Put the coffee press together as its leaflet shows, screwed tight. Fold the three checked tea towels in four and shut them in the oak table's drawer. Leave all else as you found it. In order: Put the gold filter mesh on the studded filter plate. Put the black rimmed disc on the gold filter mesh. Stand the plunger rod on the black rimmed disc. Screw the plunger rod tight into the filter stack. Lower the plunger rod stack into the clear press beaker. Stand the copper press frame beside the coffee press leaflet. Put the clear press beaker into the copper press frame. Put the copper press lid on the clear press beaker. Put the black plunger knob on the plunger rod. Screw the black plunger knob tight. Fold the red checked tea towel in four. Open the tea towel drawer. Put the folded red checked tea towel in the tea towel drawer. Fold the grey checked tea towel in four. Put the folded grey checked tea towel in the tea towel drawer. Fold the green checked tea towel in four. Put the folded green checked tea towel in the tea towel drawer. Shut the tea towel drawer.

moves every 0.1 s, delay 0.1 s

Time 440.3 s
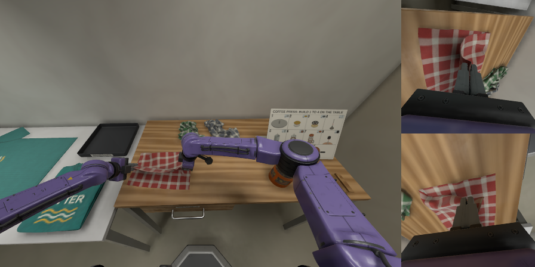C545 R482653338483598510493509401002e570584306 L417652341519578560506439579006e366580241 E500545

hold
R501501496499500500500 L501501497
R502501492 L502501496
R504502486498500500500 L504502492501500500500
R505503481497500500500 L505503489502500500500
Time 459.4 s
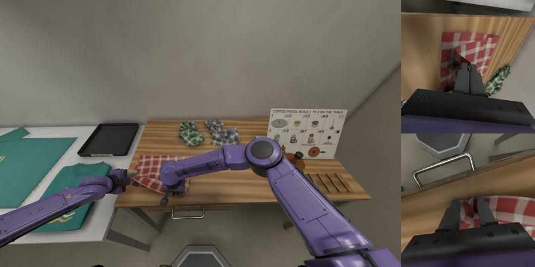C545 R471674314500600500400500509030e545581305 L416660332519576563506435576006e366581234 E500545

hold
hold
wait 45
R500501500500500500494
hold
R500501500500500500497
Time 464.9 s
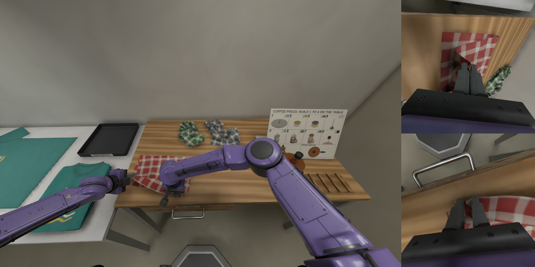C545 R471674314500600500400500509025e545581305 L416660332519576563506435576006e366581234 E500545

R500501500
R500501500500500500494
hold
R500502500500500500497
R500501500500500500491
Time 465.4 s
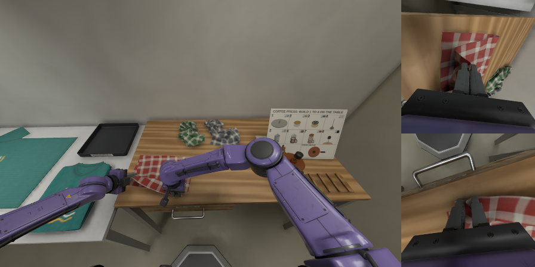C545 R471674314500600500400500509016e545581305 L416660332519576563506435576006e366581234 E500545

hold
R500501500500500500509
hold
hold
R500501500500500500494
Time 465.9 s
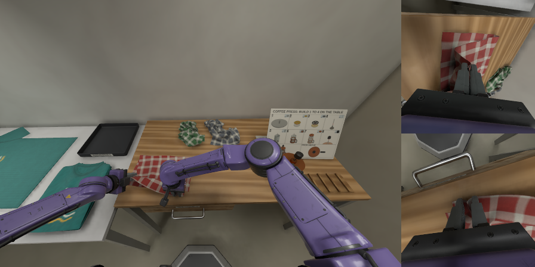C545 R471674314500600500400500509018e545581305 L416660332519576563506435576006e366581234 E500545

hold
hold
hold
R501501500500500500496
hold
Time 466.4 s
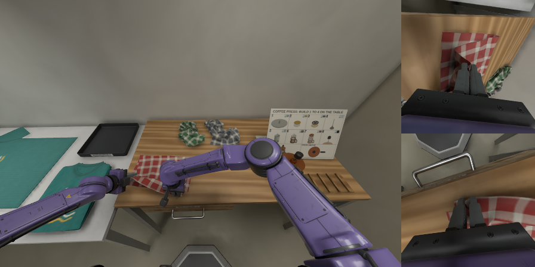C545 R471674314500600500400500509006e545581305 L416660332519576563506435576006e366581234 E500545

R501501500500500500495
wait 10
R501502500
R501500500
R502496501
R503490503
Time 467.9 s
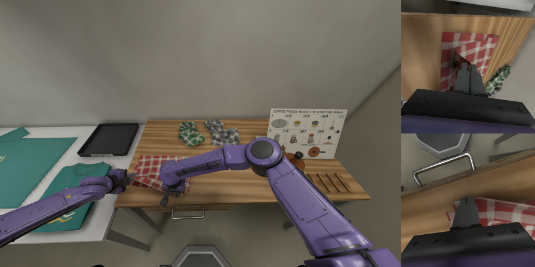C545 R471674314500600500400500509003e545581305 L416660332519576563506435576006e366581234 E500545

R505485505e508492502
R505482505e511490502
R505481505e509490501
R505482505e509488501
R504485504e507491501
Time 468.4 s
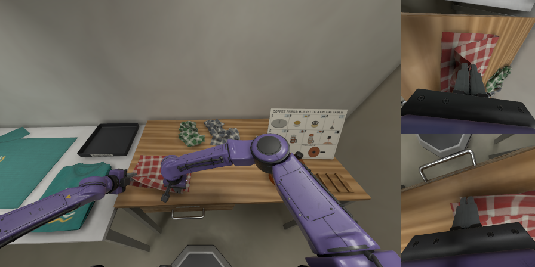C545 R473667316500600500400500509003e548578305 L416660332519576563506435576006e366581234 E500545

R503489503
hold
R501499501
hold
hold
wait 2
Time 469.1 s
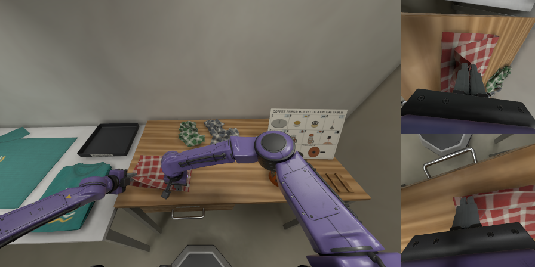C545 R474663317500600500400500509003e550575306 L416660332519576563506435576006e366581234 E500545

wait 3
R500498502 L499498502499500500500
R501494505501500500500 L498494504498500500500
R501486511502500500500 L496488509497500501500
R502479517503500500500 L495483513496501501500
R503473523504501500500 L494477518494501501500
R504469527505501500500e506484499 L492473521493501500500
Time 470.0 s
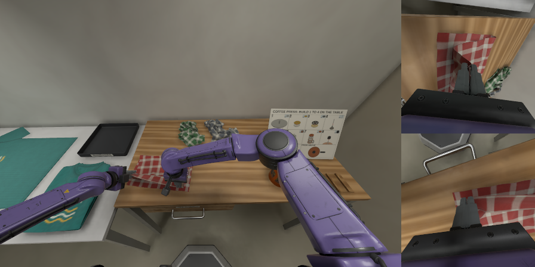C545 R474659320500600502400500509003e551572306 L415656334518578560506438578006e366581235 E500545

R504467529505501499500e504486499 L492471524492501501500
R505466532506500499500e504487499 L492471526491501501500
R506467533506501498500 L492471528491501501500
R507468534506501498500 L492472529491501501500
R507469534506501498500 L492473529492501501500
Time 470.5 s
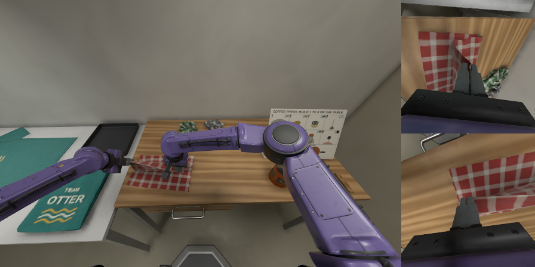C545 R475644333499600510400498510003e553566305 L413644344519584550508448585006e366579243 E500545

R508470535506501498500e499490498 L491474530492500501500
R508471535507501498500 L491474530492500501500
R509471537507501499500 L492475531491500501500
R509471538508501499500 L493475533492500502500
R509470539509501500500e500493498 L493476534492499502500
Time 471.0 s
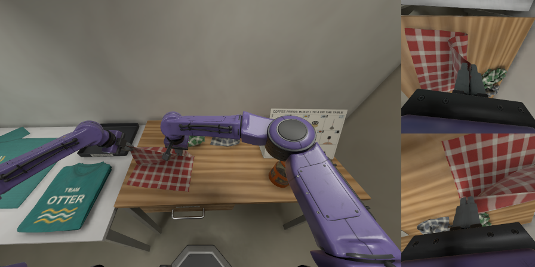C545 R476630347498598519401496510003e552561304 L412633357519590539510459591006e370575258 E500545

R510472540509501500500e499494498 L494477535492499502500
R510475541509501500500e499497498 L494480535492499502500
R510482542509502500500e496500499 L495485536492499502500
R510488542509502501500e495504501 L494491537492499502500
R510496541509502501500e494508502 L495497538492499501500
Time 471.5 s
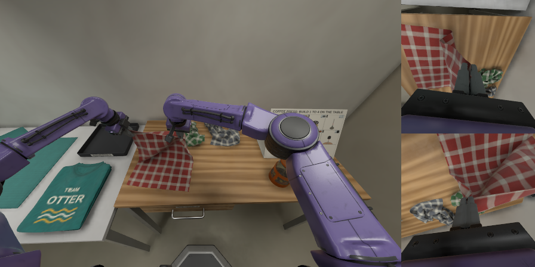C545 R476617363494595530401491510003e551559303 L413623371518595527511470595006e379569276 E500545

R511500540508502501500 L495502537493499502500
R511503537507502500500 L495506534494498502500
R511505533506502500500 L495507530496498502500
R510505525505502500500 L494507522497498502500
R509505517504502499500 L493505515498499502500
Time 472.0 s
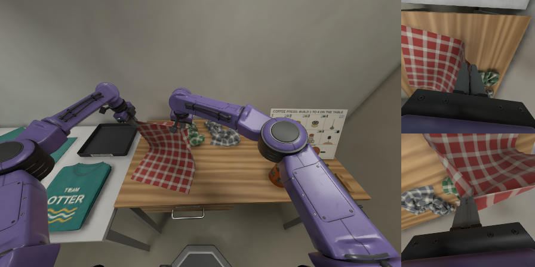C545 R478616379491591540401486510003e548563303 L414623386517597517511481597006e397569293 E500545

R508504510 L492504507
R508503505
hold
hold
hold
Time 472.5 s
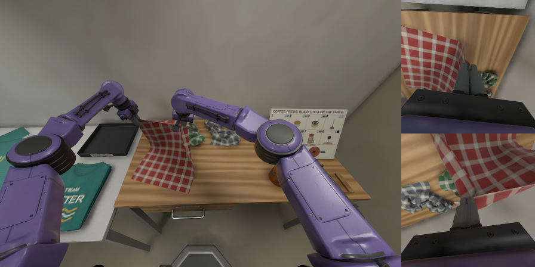C545 R478617383490590543402484509003e547564304 L415624391516597516512482598006e404570298 E500545

hold
hold
R504501502 L494502499
R500501502 L497502499
R497501502 L499502499
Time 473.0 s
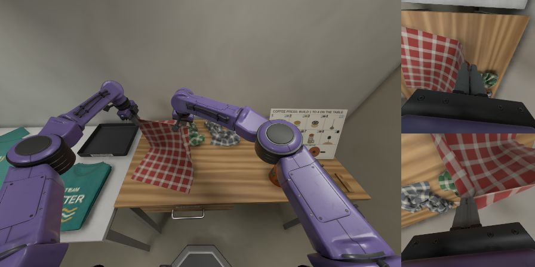C545 R478617383490590543402484509003e546564304 L415624391516597516512482598006e404570298 E500545

R495502502 L501502499
R496502501
L500501499
R499501500
hold
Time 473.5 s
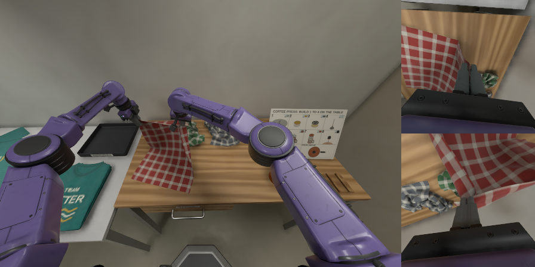C545 R476618384492590543402486511003e542565303 L416625390516598516511482598006e404570298 E500545

hold
hold
hold
hold
hold
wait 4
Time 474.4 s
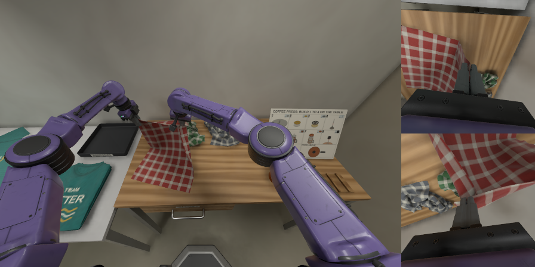C545 R476618384492590543402486511003e542565303 L415624390515598516511483598006e404570298 E500545

hold
hold
hold
hold
hold
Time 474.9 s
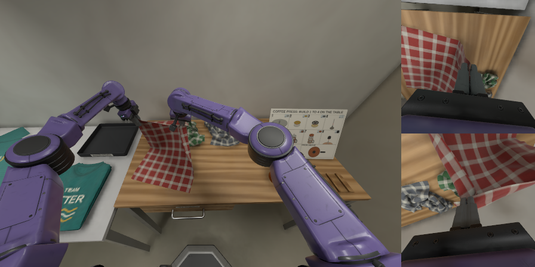C545 R476618384492590543402486511003e542565303 L415624390515598516511483598006e404570298 E500545

hold
hold
hold
hold
hold
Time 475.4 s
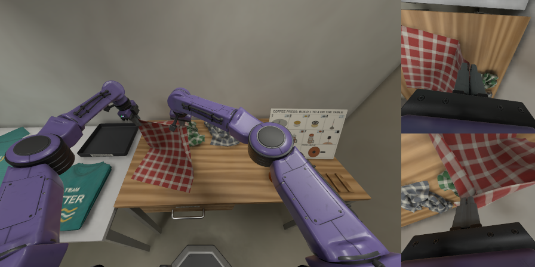C545 R476618384492590543402486511003e542565303 L416624390515598516511483598006e404570298 E500545

hold
hold
hold
hold
hold
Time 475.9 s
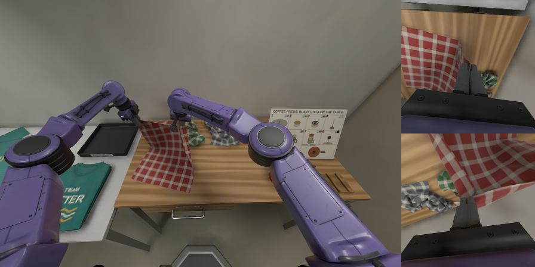C545 R476618384492590543402486511003e542565303 L415624390515598516511483598006e404570298 E500545

hold
hold
hold
hold
hold
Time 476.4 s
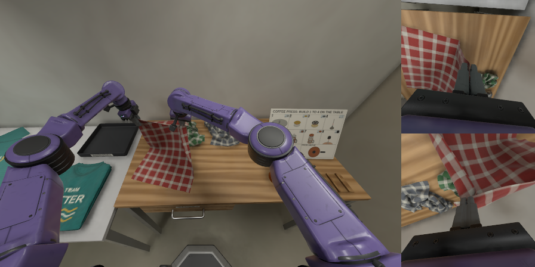C545 R476618384492590543402486511003e542565303 L415624390515598516511483598006e404570298 E500545

hold
hold
hold
hold
hold
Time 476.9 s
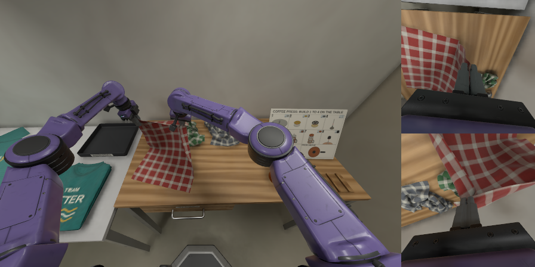C545 R476618384492590543402486511003e542565303 L416624390516597516511482598006e404570298 E500545

hold
hold
hold
hold
hold
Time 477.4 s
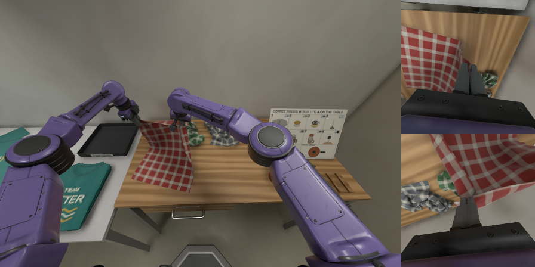C545 R476618384492590543402486511003e542565303 L415625390515598516511483598006e404570298 E500545

hold
hold
hold
R502498497 L502498497
R505494495 L503495494
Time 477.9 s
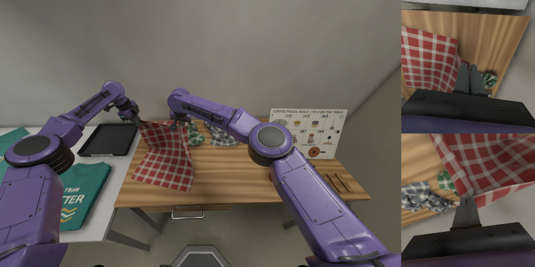C545 R476618384492590543402486511003e542565303 L415624390515598516511483598006e404570298 E500545

R509488490498500501500e518491503 L506489488499501500500
R512482485497501501500e523487502 L509483482499502500500
R515475479495501501500e526483501 L513475475499503500500e478488485
R517470475495501500500e527478499 L516470471499503501500e478486482
R519465471493501500500e527475497 L517466467498503501500
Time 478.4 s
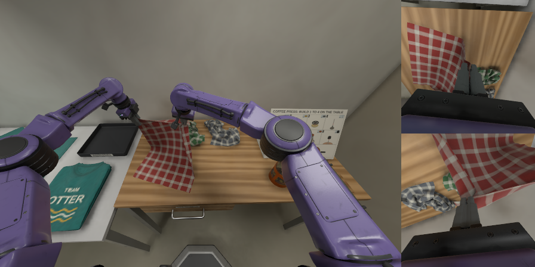C545 R480611378491591540402485512003e549561303 L419618384515598515513483598006e398566293 E500545

R519462468493502500500e527474494 L517464465497504501500
R518460465492502500500e524474493 L516461465497504501500
R516459464491502500500 L515461465497505501500
R514459463491502500500 L513461467498504501500
R511459463491502500500 L511462469497505501500
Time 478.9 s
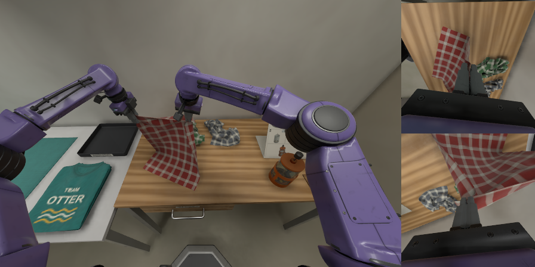C545 R487594364491595531402486515003e561550301 L426601370514598512519485597006e390559285 E500545

R508461463491502500500e510478488 L508463472497505502500
R505463463491502500500 L507464475497505502500
R503465464491502500500 L505466479498505502500
R501467464491502501500 L504468483498504501500
R498469464491502501500 L502469487497505501500e505488498
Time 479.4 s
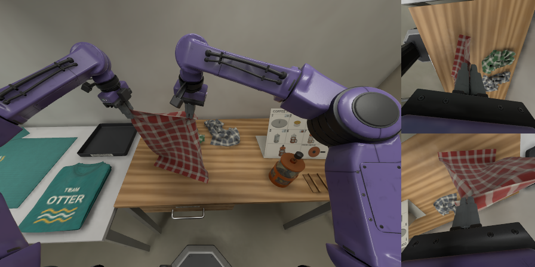C545 R490577349491598519403487520003e566539296 L430585358512599509526488596006e388552280 E500545

R495470464491502501500 L501471491498505501500
R490471465491504503500e495485490 L500472495499509501500
R485473465492506505500e495487490 L498474499501513500500
R478473465493509508500e494488491 L494473503502517499500
R470473464493510509500 L490473505503520498500
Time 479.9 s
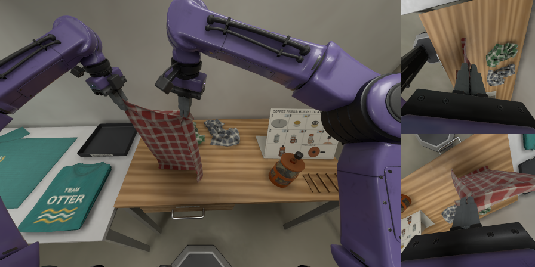C545 R487564333487599508405486527003e565532291 L429573356513599506538490592006e390547280 E500545

R463473464493511510500 L487473507503521498500
R457475465494511511500 L485475508504522498500
R455477468494511511500e479491491 L485478509504522498500
R454481471494511511500 L487482510504522498500
R456485475494511511500 L490486510503521498500
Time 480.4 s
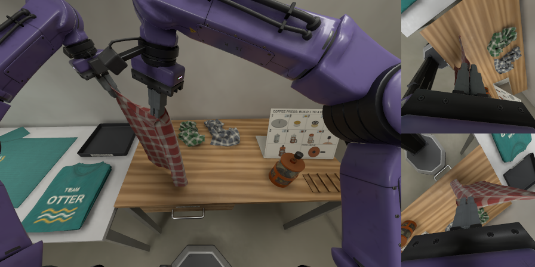C545 R470553319474596502413475543003e559526286 L424561359518598506564484575006e395544282 E500545

R459489479494510511500 L493490510503521498500
R464494483495509509500 L498494509504522498500
R468497486496508508500e485501498 L504498508504522498500
R470501489496507506500e484502499 L510501509504523499500
R471502491497507505500e484503499 L514502510504522499500
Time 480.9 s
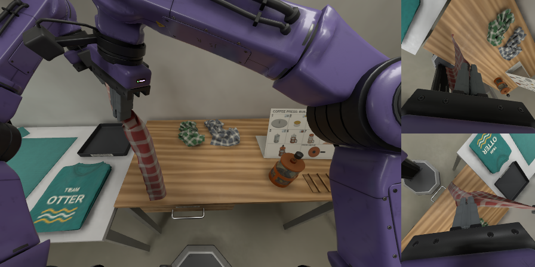C545 R453549310461592499424469557003e550525283 L422558363523597504584478549006e401544287 E500545

R473504493497507505500 L518504510504522499500
R475505494497506504500 L519505510504521499500
R478505495498505504500 L521506509504520499500
R481506497498505503500 L521506509504518500500
R485507499498504503500 L520507507503514500500
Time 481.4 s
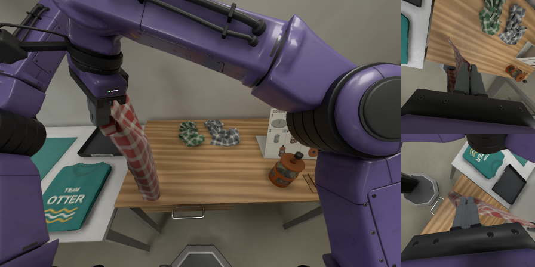C545 R442551307456590499431467565003e543526282 L430559367525597502595475519006e408545292 E500545

R488507500498504503500 L517507506502512500500
R491506501 L513506504502508499500
R494504501 L508505503501506499500
hold
hold
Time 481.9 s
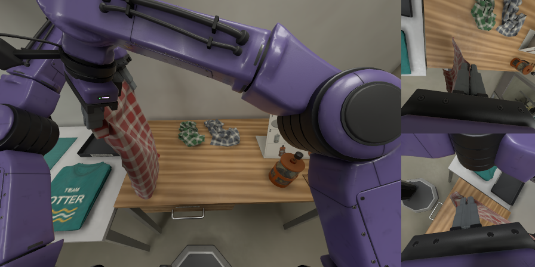C545 R437553308453588499435467568003e540527281 L436562369526597501597474504006e412547295 E500545

R500501499
hold
hold
hold
hold
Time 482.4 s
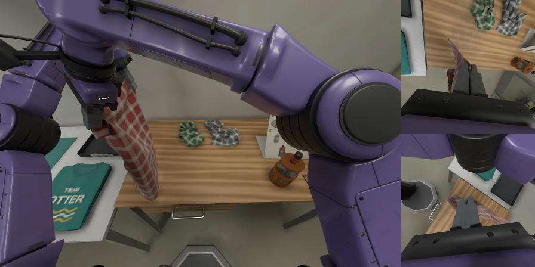C545 R437553308453588499435466568003e539527282 L436562369526597501597474503006e412547295 E500545

hold
hold
hold
hold
hold
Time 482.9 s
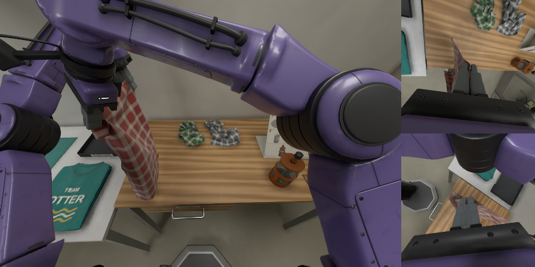C545 R437553308453588499435467568003e539527282 L436562369526597501597474503006e412547295 E500545

hold
hold
hold
hold
hold
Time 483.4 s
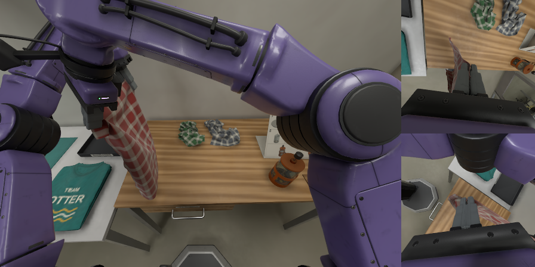C545 R437553308453588499435467568003e539527282 L436562369526597501597474503006e412547295 E500545

hold
hold
hold
hold
hold
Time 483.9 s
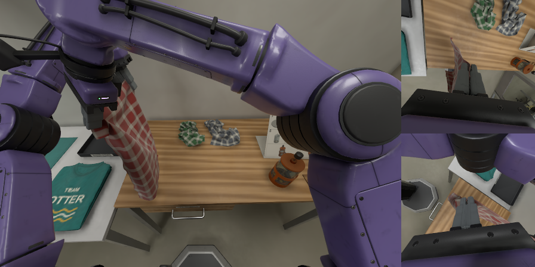C545 R437553308453588499435467568003e539527282 L436562369526597501597474503006e412547295 E500545

hold
hold
hold
hold
hold
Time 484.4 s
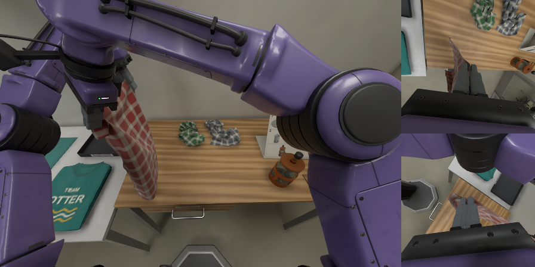C545 R437553308453588499435467568003e539527281 L436562369526597501596474503006e412547295 E500545

hold
hold
hold
hold
hold
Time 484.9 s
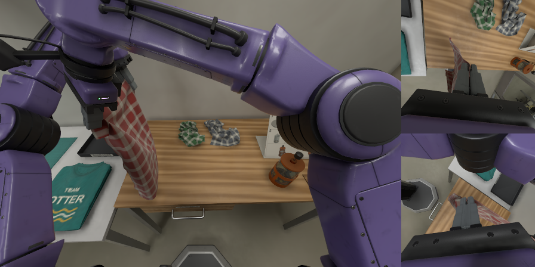C545 R437553308453588499435467568003e539527281 L436562369526597501597474503006e412547295 E500545

hold
hold
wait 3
R502504499 L502503500
R503509499 L503506500501500501500
R506516499500500499500 L505511500
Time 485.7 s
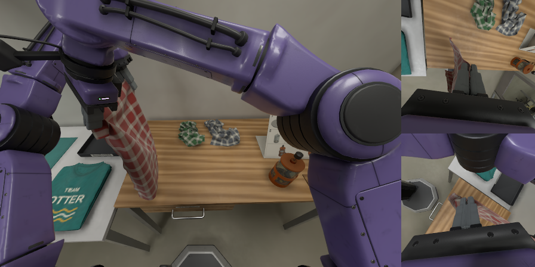C545 R437554308453588499435466568003e540527282 L436562369526597501597474503006e412547295 E500545

R508523500500500498500 L508515501501500502500
R512528500500500496500e512503507 L511518501501500502500
R514529500499500496500e513504508 L515520501502500503500
R517527499499500496500e514503507 L517519501502500503500
R520522499499500495500e515500505 L520517501503499503500
